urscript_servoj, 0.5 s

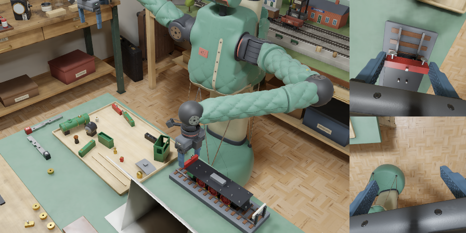R joints -5 118 29 115 -55 96 -145, 558 -449 330, 0 0 -100, 0 -100 0, 110. L joints 109 51 -104 92 -79 90 -58, 841 357 99, 0 0 -100, -99 13 0, 75. Torso joints 469. Base. Camera 1679 924 1047, -64 -49 -60, -61 79 1
servoj([-0.0938, 2.0660, 0.5001, 2.0025, -0.9614, 1.6749, -2.5254]) # right
rq_move(0) # right
servoj([1.8953, 0.8938, -1.8237, 1.5979, -1.3768, 1.5650, -1.0178]) # left
rq_move(81) # left
set_torso([0.469])
set_base([0.000, 0.000, 0.0000])

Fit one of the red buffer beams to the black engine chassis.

servoj([1.8797, 0.8970, -1.8259, 1.6036, -1.3872, 1.5505, -1.0153]) # left
rq_move(104) # left
set_base([0.000, 0.000, 0.0001])
